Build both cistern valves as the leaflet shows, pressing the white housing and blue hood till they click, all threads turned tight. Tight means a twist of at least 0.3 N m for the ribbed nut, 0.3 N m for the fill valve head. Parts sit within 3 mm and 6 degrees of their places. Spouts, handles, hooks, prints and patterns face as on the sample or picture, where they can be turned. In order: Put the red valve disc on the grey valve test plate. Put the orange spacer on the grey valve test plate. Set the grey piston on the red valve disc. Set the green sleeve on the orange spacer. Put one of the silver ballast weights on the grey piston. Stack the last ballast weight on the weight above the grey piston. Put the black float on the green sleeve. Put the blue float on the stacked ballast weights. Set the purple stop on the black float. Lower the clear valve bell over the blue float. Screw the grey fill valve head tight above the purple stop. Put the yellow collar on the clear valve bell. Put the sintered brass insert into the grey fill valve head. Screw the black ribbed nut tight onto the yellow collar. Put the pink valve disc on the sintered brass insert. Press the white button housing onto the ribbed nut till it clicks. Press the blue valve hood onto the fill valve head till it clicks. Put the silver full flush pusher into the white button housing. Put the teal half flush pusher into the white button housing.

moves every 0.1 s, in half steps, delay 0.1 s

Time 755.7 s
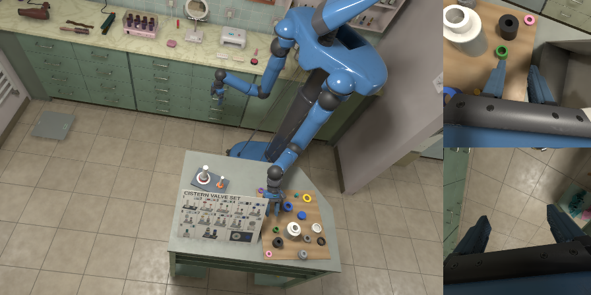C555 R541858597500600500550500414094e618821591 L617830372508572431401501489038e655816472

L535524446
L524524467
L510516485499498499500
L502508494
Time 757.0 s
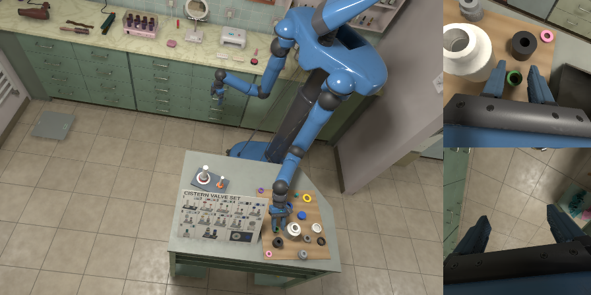C555 R541858597500600500550500414094e618821591 L624842361510571430401500486038e657816471

L500522500500500500500
L500510500
hold
L500500500
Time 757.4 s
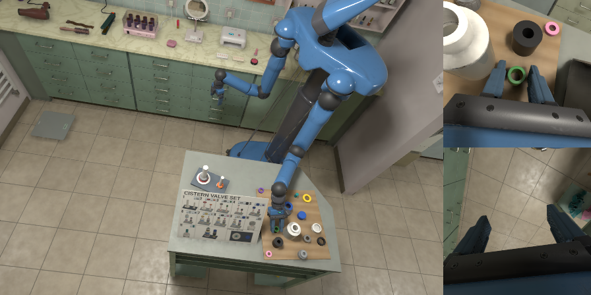C555 R541858597500600500550500414094e618821591 L624845361510571430401500486038e658816471

L500500500500500500462
hold
hold
hold
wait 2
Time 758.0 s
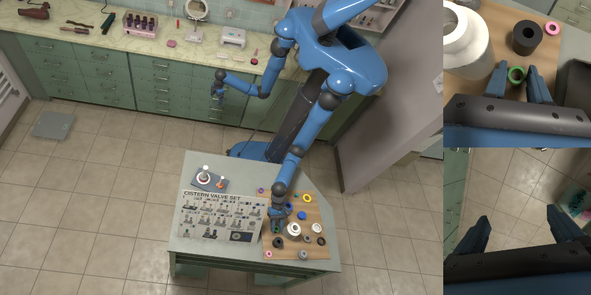C555 R541858597500600500550500414094e618821591 L624845361510571430401500486027e658816471

hold
hold
L500492500
L499480501
L492464515
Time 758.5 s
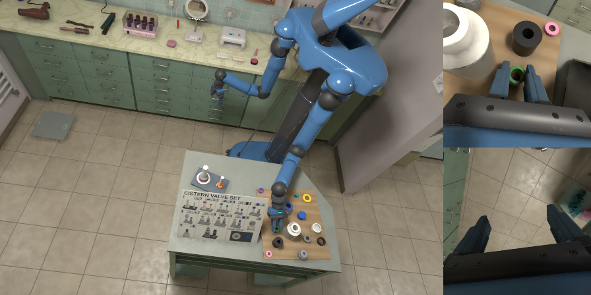C555 R541858597500600500550500414094e618821591 L624843361510571430401500486026e657816471

L481450537
L471450560
L462458579
L454466588
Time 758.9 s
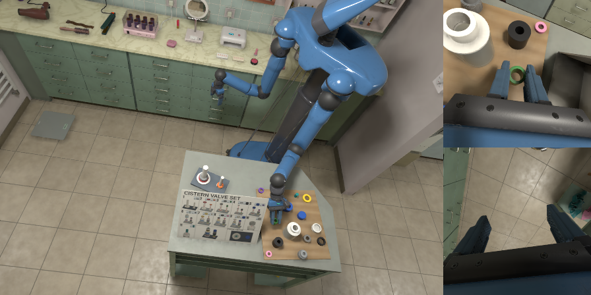C555 R541858597500600500550500414094e618821591 L618833374509571430401500487026e657817476

L450470589
L445472585
L440472583
L431472578
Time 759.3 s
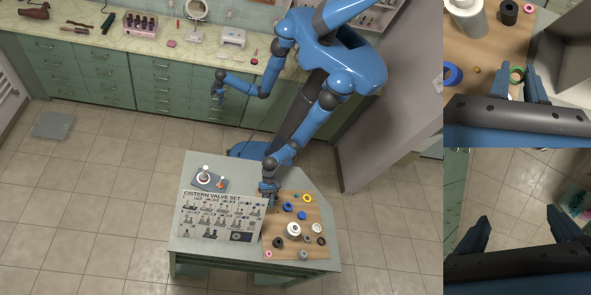C555 R541858597500600500550500414094e618821591 L604826395509571430401500486026e655818482

L425472572
L420472566
L416472559
L411470552
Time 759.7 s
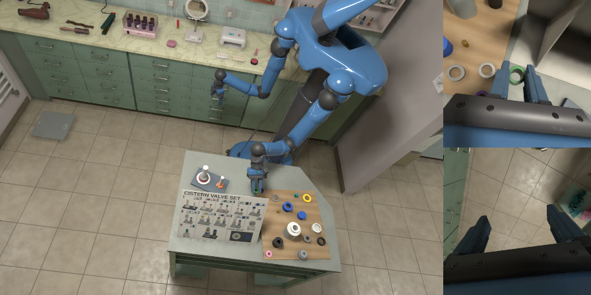C555 R541858597500600500550500414094e618821591 L589820407510571430401500486026e645816483

L408470544
L404472538
L403474531
L404476527
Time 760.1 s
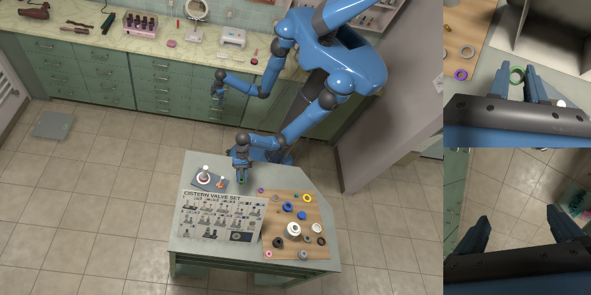C555 R541858597500600500550500414094e618821591 L565813417510571430401500486026e629809482

L411480522
L426488517
L446498513
L468504509
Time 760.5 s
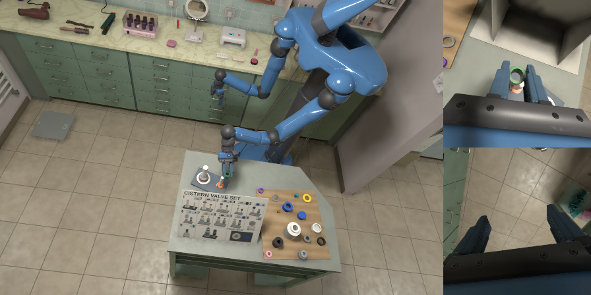C555 R541858597500600500550500414094e618821591 L550812420510571430401500486026e616800482

L486506504
L497506500
hold
hold
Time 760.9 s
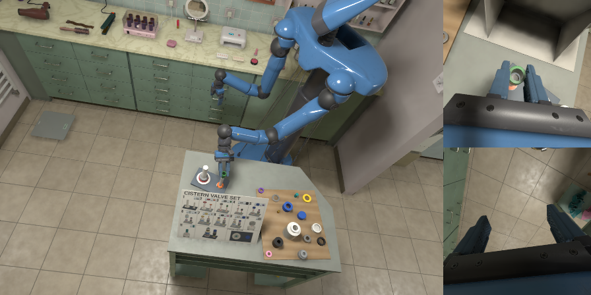C555 R541858597500600500550500414094e618821591 L549813421509571430401500486026e616800482

hold
L499508499
L500518497
L500520497
L500522500
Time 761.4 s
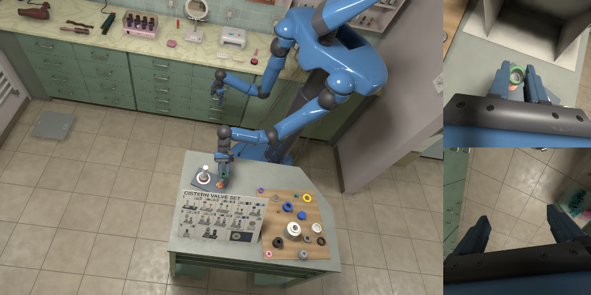C555 R541858597500600500550500414094e618821591 L549815420510571430401500486026e616800482

L500532500
L500548500
L501558499
L500566500
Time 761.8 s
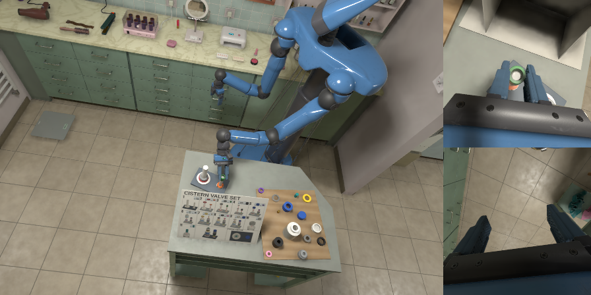C555 R541858597500600500550500414094e618821591 L549824420510571430401500486026e618802483

L500564500
L500556500
L500540500
L501524501500500500511
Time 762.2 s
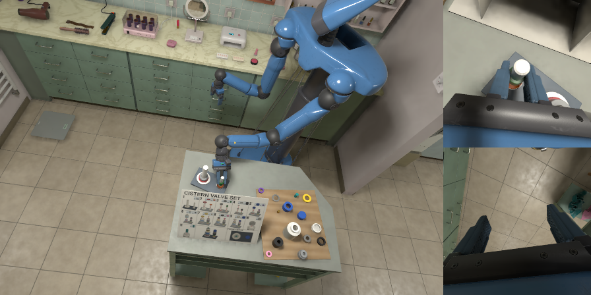C555 R541858597500600500550500414094e618821591 L549838420510571430401500486026e620803483

L501510501
hold
L500502500
hold
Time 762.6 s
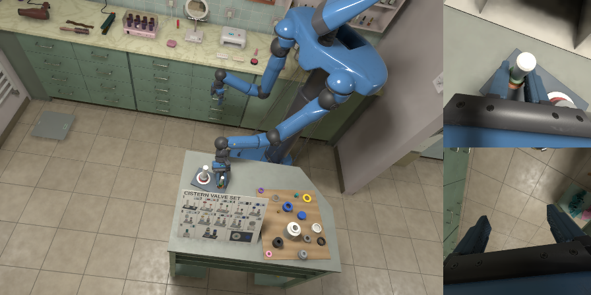C555 R541858597500600500550500414094e618821591 L549839420510571430401500486037e620803483

hold
hold
hold
hold
L500486500
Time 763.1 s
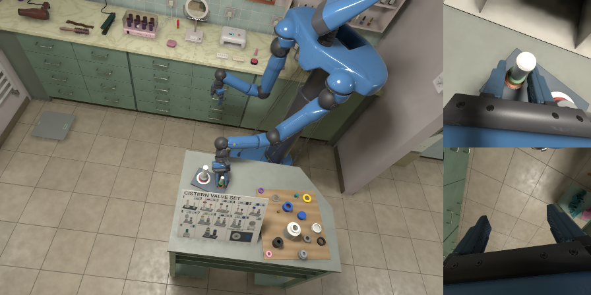C555 R541858597500600500550500414094e618821591 L549839420510571430401500486037e620803483

L500470500
L500446500
L500424500
L504406501
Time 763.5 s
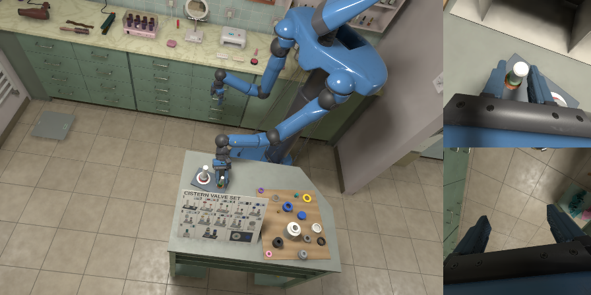C555 R541858597500600500550500414094e618821591 L549825420510571430401500486037e619802483

L515404498500498500517
L550436491503496500500
L586476485504492501500
L602506484504490501500
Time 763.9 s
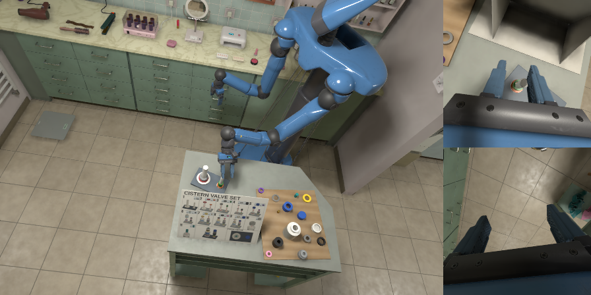C555 R541858597500600500550500414094e618821591 L562814418511572432402499483040e622804481

L607520482504490501500
L604528483504490501500
L602530484504490501500
L602528484503490500500
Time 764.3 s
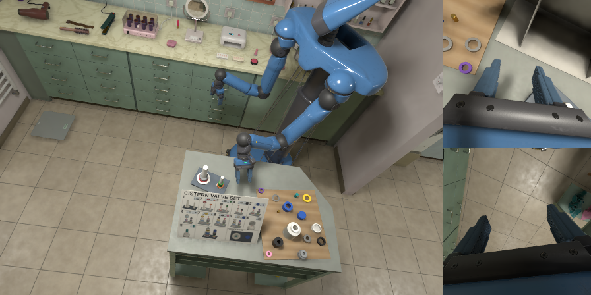C555 R541858597500600500550500414094e618821591 L582819415514575435403499477054e638813482

L602528484504490498500
L602528484506490500500
L602528484504488501500
L602528484503488500500
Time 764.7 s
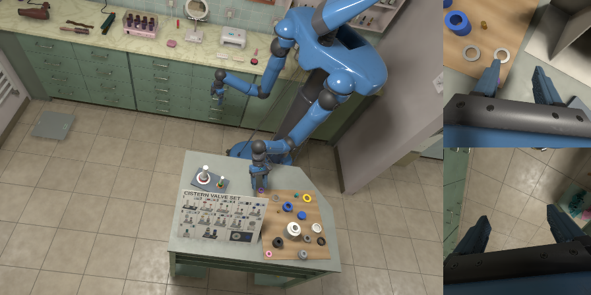C555 R541858597500600500550500414094e618821591 L608826411520577439405499468054e653818485

L601526486503490500500
L594528487503492500500
L583530488503492500500
L559528491503494500500
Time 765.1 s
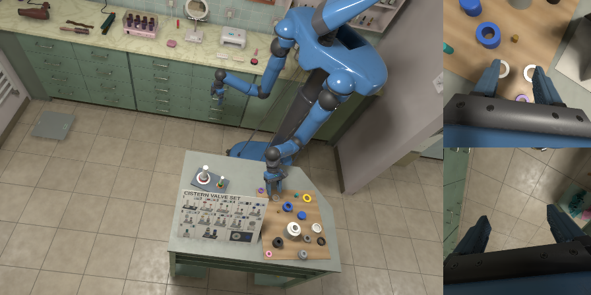C555 R541858597500600500550500414094e618821591 L628833408523579443407500462054e665821491

L537524495501496499500
L518516498
L506510500
hold
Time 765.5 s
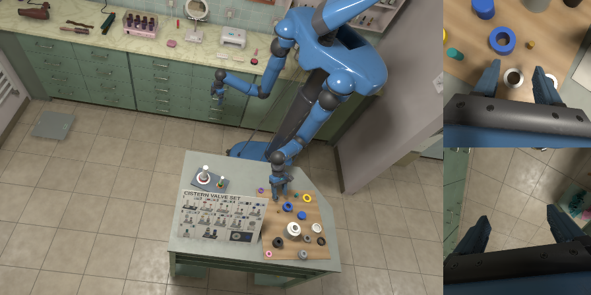C555 R541858597500600500550500414094e618821591 L631836408524579443408500461054e668821493

hold
hold
L500510500
L500524500
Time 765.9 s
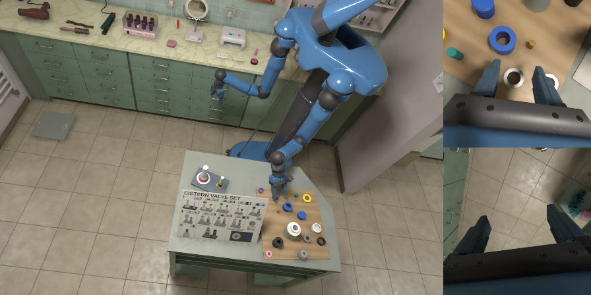C555 R541858597500600500550500414094e618821591 L631837408524579443408500461054e668821494

L500538500
L500548500499498501500
L500542500
L500528500
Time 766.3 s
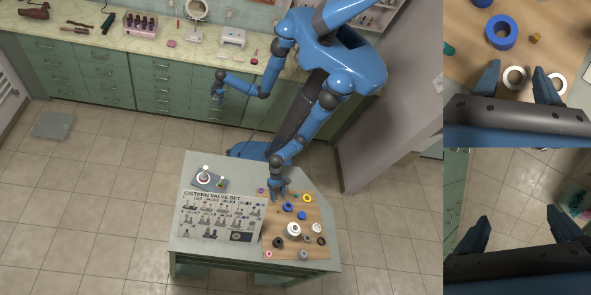C555 R541858597500600500550500414094e618821591 L631846408524579443408500460054e671821496

L500512500
hold
hold
L500500500500500500460
L500500500500500500460
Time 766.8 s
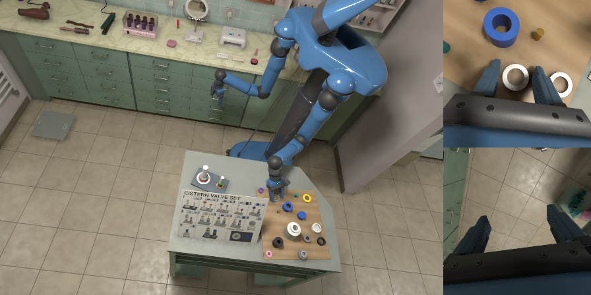C555 R541858597500600500550500414094e618821591 L631848408524579443408500460053e671821496

L500498500500500500460
L500498500500500500460
L500498500500500500490
L500500500500500500490
L500492500500500500490
L499480501
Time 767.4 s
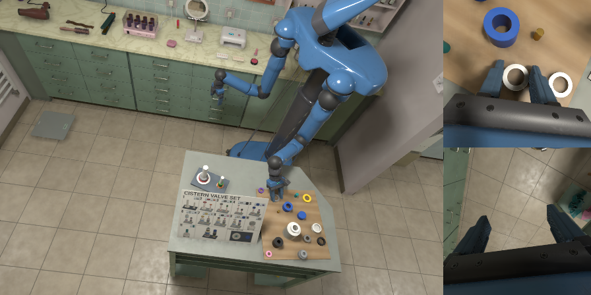C555 R541858597500600500550500414094e618821591 L631847408524579443408500460043e671821496

L486466504500502500500
L464450508500504500500
L440444513503508500500
L419450516503510500500
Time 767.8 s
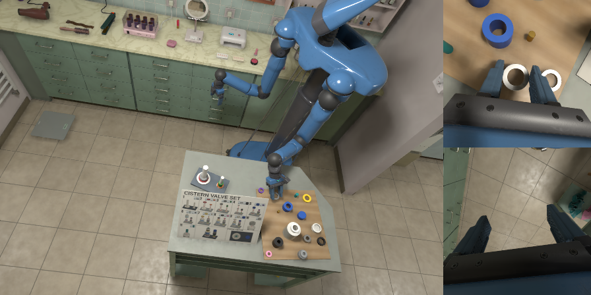C555 R541858597500600500550500414094e618821591 L625839409523579443407500463043e666821492

L407456517501510501500
L403462518501512501500
L402464520500512500500
L403464521500512500500
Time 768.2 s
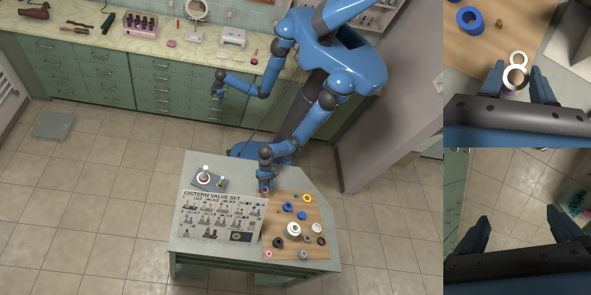C555 R541858596500600500550500414094e618821591 L605830413518579442404500471043e652818485

L403464521501512501500
L402464520501512501500
L402464520501512501500
L403464518500512500500
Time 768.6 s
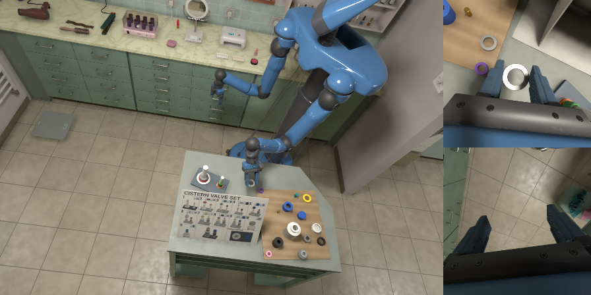C555 R541858597500600500550500414094e618821591 L583822417513580441402500479043e637813482

L402464520499512501500
L403464521499512501500
L403464521500512500500
L403464521500512500500
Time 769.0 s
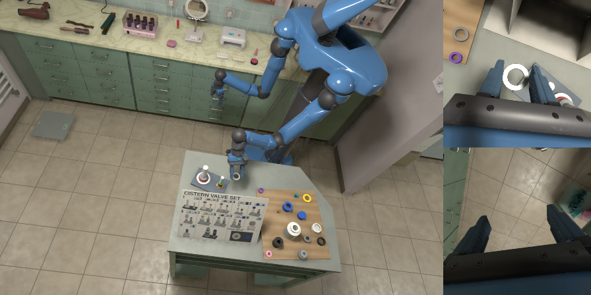C555 R541858597500600500550500414094e618821591 L559813422507579440401500489043e621804481

L402466520500512503500
L402466520500512503500
L405472520499512501500
L410482519497512500500
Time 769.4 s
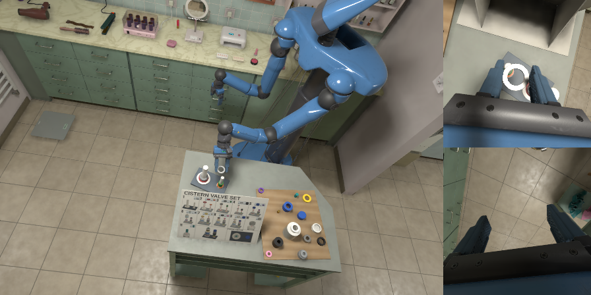C555 R541858597500600500550500414094e618821591 L539806426502579439400500497043e607791481

L427496516499510501500
L454510510
L475516504500504500500
L490514502
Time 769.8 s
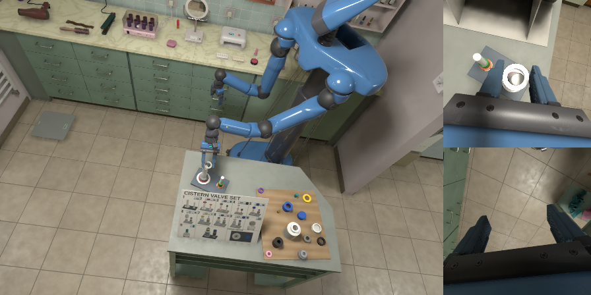C555 R541858597500600500550500414094e618821591 L526807429499579438400500502043e601784482

hold
L503502500
hold
hold
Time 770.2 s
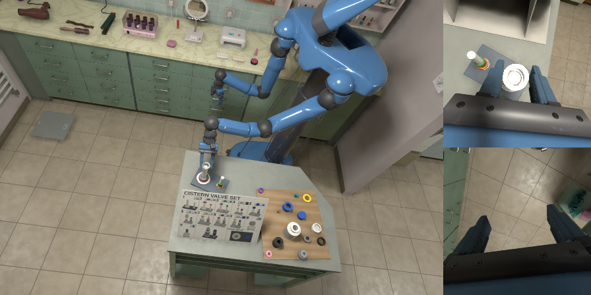C555 R541858597500600500550500414094e618821591 L525808429498579438400500503043e601784482

hold
L500508500
L499516501
L501518501
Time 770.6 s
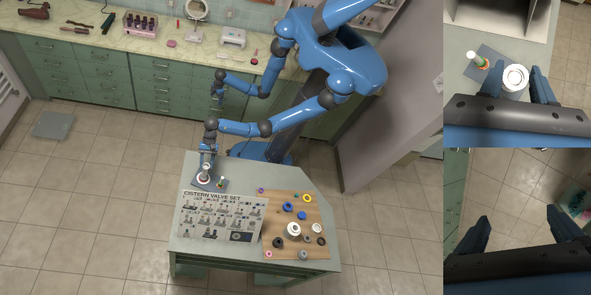C555 R541858597500600500550500414094e618821591 L525810429498579438400500503043e601785482

L501520501
L500526500
L500532500
L500546500
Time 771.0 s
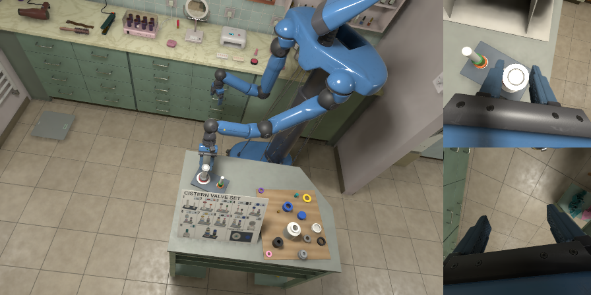C555 R541858597500600500550500414094e618821591 L525816429498579438400500503043e602786482

L500558500
L500562500
L500562500
L501558501
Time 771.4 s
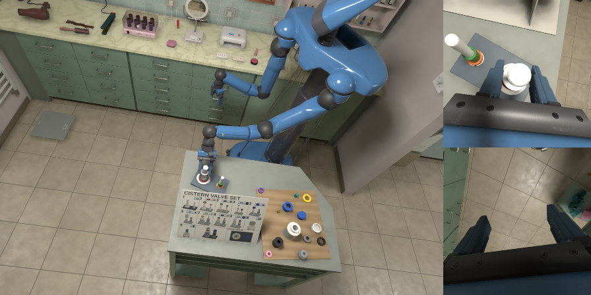C555 R541858597500600500550500414094e618821591 L525831429499579438400500503043e604788483

L501548501
L500532500
L500518500500500503510
hold
